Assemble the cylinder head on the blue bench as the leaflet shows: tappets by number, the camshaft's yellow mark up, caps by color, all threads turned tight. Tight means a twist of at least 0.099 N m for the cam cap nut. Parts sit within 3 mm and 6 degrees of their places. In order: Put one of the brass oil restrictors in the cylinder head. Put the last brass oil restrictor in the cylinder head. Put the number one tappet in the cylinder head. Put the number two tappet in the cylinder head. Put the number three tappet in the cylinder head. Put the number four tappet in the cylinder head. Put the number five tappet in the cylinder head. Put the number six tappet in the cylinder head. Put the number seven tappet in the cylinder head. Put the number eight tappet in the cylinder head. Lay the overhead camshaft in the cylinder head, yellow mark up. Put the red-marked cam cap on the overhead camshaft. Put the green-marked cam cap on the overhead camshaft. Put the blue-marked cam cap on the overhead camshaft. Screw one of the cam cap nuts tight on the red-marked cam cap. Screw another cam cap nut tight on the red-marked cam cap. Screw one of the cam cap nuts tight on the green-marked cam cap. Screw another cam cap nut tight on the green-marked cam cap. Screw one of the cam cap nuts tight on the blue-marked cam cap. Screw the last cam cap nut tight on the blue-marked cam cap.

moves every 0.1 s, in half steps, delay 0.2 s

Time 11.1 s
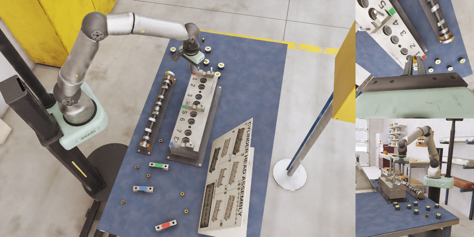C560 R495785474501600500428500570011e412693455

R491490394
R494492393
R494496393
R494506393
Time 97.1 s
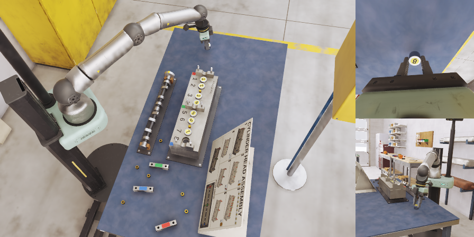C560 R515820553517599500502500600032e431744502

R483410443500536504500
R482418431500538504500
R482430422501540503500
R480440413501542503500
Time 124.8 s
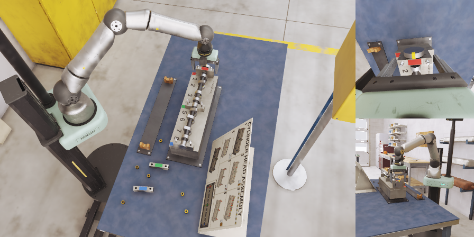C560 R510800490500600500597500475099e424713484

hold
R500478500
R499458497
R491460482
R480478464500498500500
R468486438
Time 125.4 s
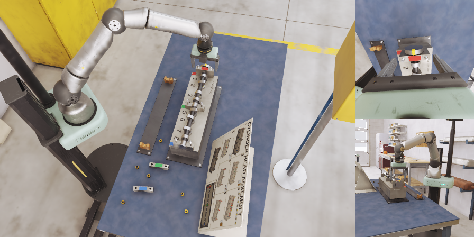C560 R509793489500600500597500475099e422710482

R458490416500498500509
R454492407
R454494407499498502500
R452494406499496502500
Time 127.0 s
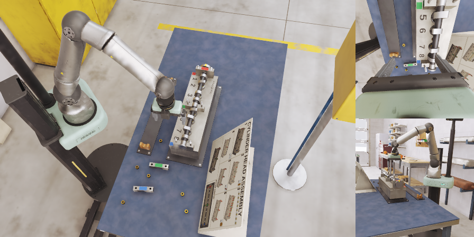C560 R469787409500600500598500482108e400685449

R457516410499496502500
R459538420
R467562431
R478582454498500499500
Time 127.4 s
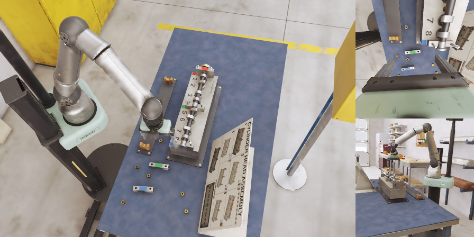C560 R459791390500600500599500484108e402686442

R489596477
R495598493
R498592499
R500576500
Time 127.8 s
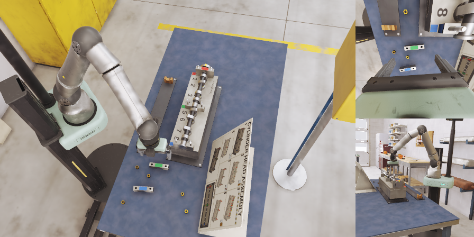C560 R456811383500600500599500484108e413693437

R500560500
R500540500
R500524500
R500512500
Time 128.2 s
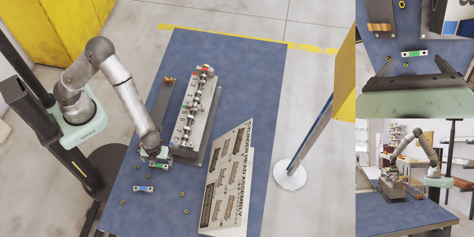C560 R456825383500600500599500484108e421699433

hold
hold
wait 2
R501516503500498500500
R501534503
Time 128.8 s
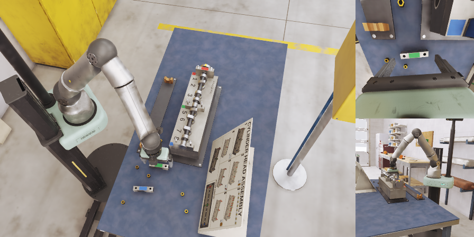C560 R456826383500600499599500484108e421700432

R500538500
R498534499
R500524500
R500514500
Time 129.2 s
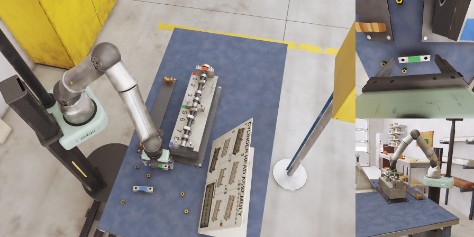C560 R456834383500600499599500485108e425704430

R500506500
hold
hold
R500500500500500500460
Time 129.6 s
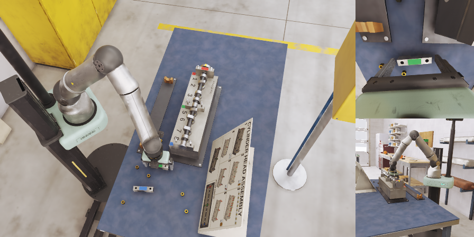C560 R456836383500600499599500485108e426705429

R500500500500500500460
R500500500500500500460
R500500500500500500490
R500500500500500500490
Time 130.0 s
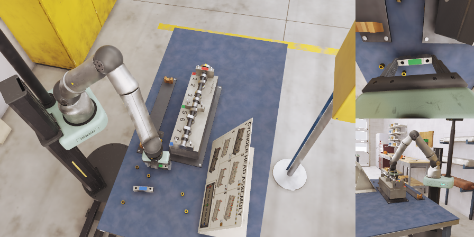C560 R456836383500600499599500485088e426705429

R500500500500500500490
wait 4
R500472500
R502440501
R502416505
R504404506500502500500
R506398510500504500500
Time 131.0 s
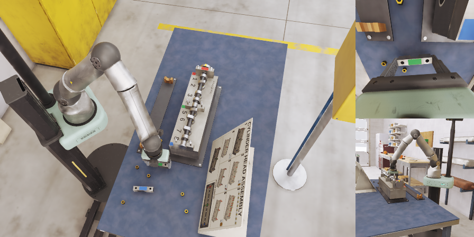C560 R456827383501600499599499485088e420699433

R510400516
R516402523501504503500
R520406527
R528410538500504500500
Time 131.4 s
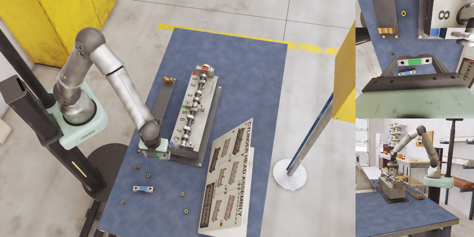C560 R458805386501600499599499483088e408690441

R534418550500504500500
R542432560
R549448568500502500500
R554466577500504500500
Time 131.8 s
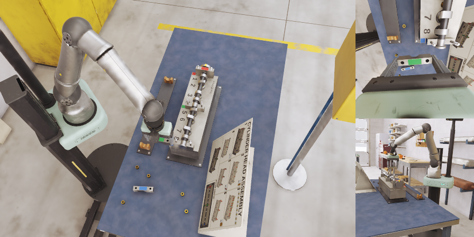C560 R463787394500600499598500480088e401686445

R557480581
R559492584500502500500
R559500584
R559502584500502500500
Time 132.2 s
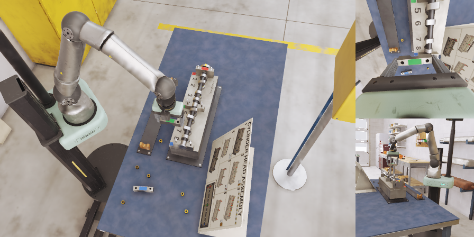C560 R476779413500600499598500478088e403687453

R559502584
R555506580501502498500
R549510573501504498500
R539518557
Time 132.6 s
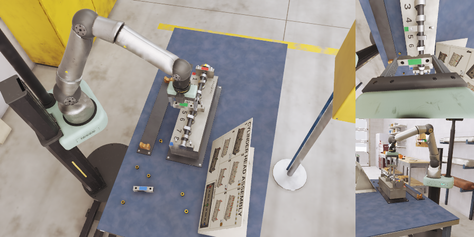C560 R490779432500600499597500477088e409692460

R528526538
R514526518
R505520504
R500510500
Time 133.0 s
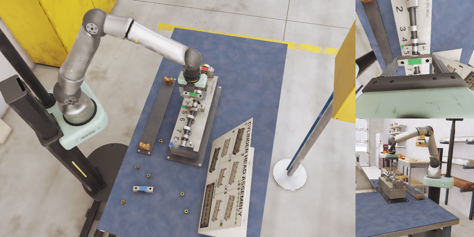C560 R497784443500600499597500475088e415696464

hold
hold
hold
hold
hold
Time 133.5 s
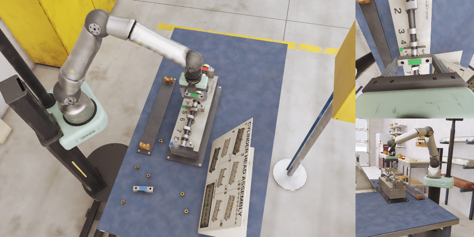C560 R497786443500600499597500475088e415696464

hold
R500508500
R500518500
R500520500
R500514500
R500512500
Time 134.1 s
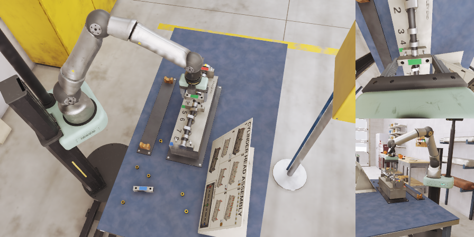C560 R498788443500600499597500475088e416697465

R500512500
R500520500
R501526498
R501532498
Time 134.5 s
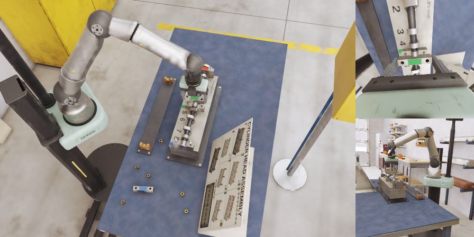C560 R497792443500600499597500475088e417698465

R500532500
R499526502
R500516500
R500508500
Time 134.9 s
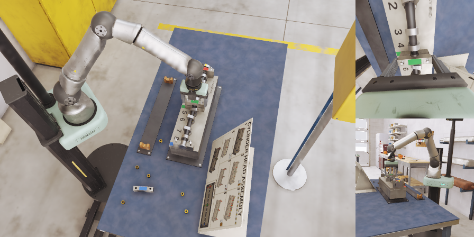C560 R498799443500600499597500475088e419700465

hold
hold
R500502500500500500511
hold
hold
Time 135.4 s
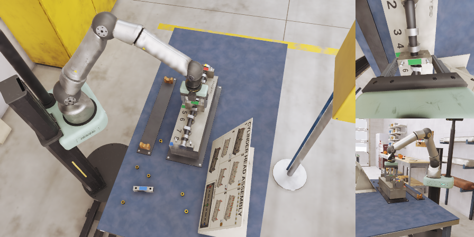C560 R498800443500600499597500475088e420700465

hold
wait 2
R500478500500500500509
R496460494
R479460470500498500500
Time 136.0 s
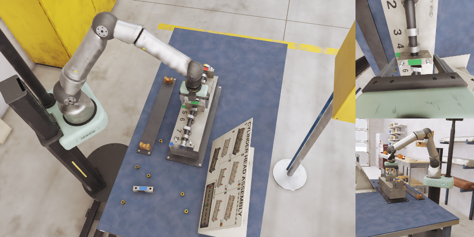C560 R497800443500600499597500475108e419700465

R462472444500496500500
R450482425500494500500
R442488412500494500500
R440492409500494500500
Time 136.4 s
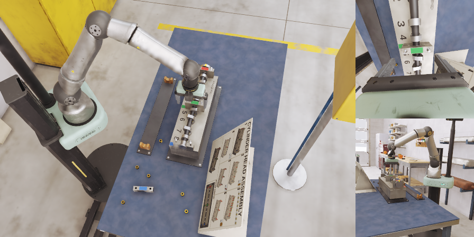C560 R492792434501600499597499477108e413694460

R440492409500494500500
R440492409499494502500
R440492409499494502500
R439492411500494500500
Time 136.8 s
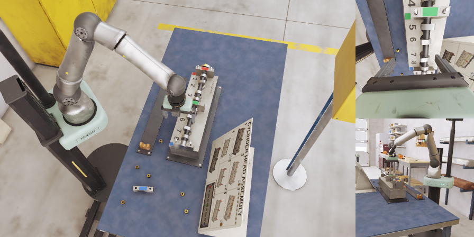C560 R480790416501600499598499481108e408690453

R440492409500494500500
R440496409499494502500
R440504409499492502500
R440512411500492500500
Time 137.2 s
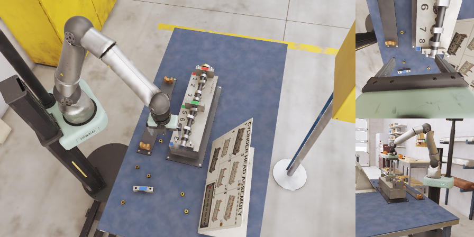C560 R465788393501600499599499487108e402686443

R440520411500492500500
R443534415500492500500
R447548421500494500500
R455566432499496502500
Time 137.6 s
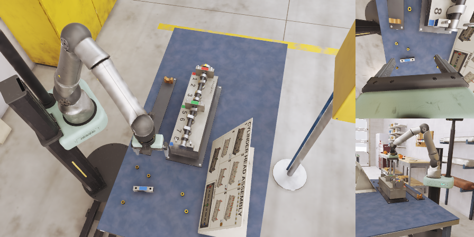C560 R451792374501600500600499493108e404688434

R463580442
R473588458
R481590471
R490580484
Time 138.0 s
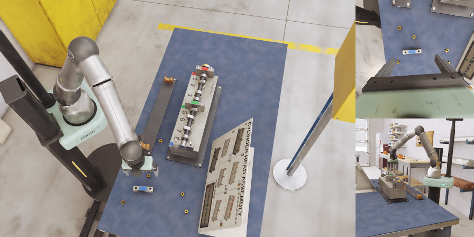C560 R442808359500600500600500496108e412695423

R495564493
R498544499
R500526500
R500512500
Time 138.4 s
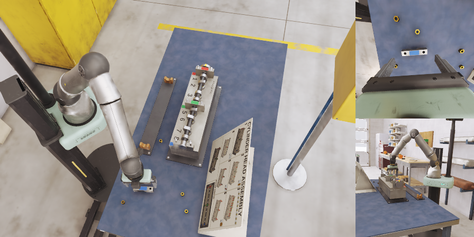C560 R440824356500600500600500496108e418702416

R500504500
hold
hold
hold
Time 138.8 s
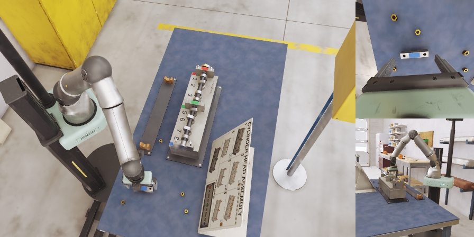C560 R440826356500600499600500496108e418702415

R499516502
R499534502
R499538502
R500532500
R500524500
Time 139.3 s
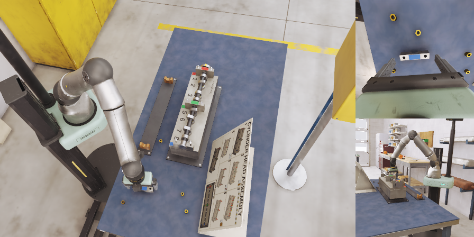C560 R440831356500600500600500496108e420705413

R500516500
R500506500
hold
R500500500501500498460
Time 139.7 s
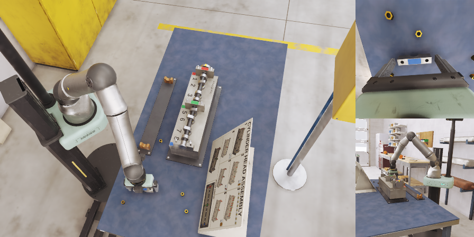C560 R440836357500600499600500496108e422707411

R500500500500500500460
R500500500500500500460
hold
hold
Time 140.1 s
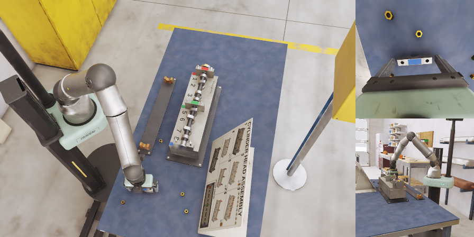C560 R440836356500600499600500496108e421707411

R500500500500500500460
R500500500500500500490
R500500500500500500490
R500500500500500500490
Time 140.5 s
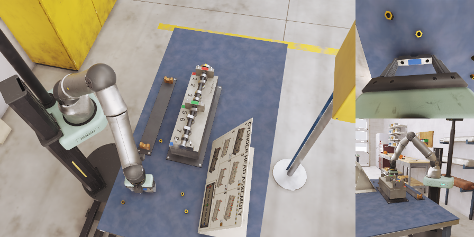C560 R440836357500600500600500496088e421707411

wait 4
R503470504500502500500
R511440510500504500500
R527424522500504500500
R544420537500506500500
R557422547499508502500
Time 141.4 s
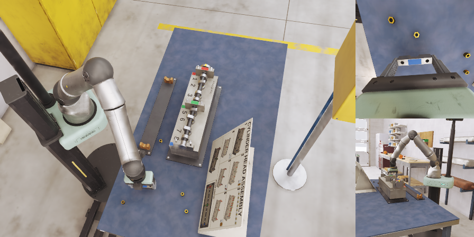C560 R441827358500600500600499494088e419704415

R561430554500508500500
R565434554500508500500
R563434553500508500500
R564434555500508500500
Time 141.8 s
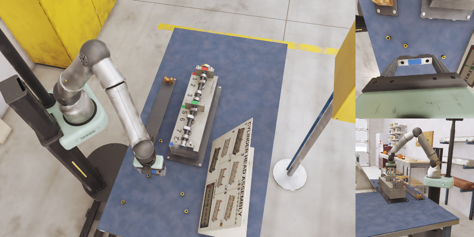C560 R454811369500600499599500488088e416697428

R564434555500508500500
R564434555500506500500
R564436555502506501500
R562440552502508501500
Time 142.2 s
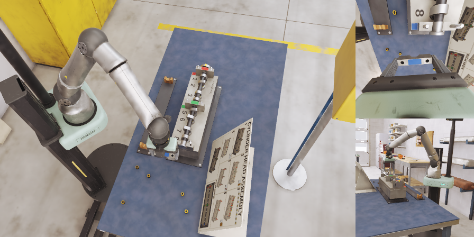C560 R470794383500600499598500481088e414693441

R557450547500508500500
R547470540
R535492528501502498500
R518508513501502498500e513510511
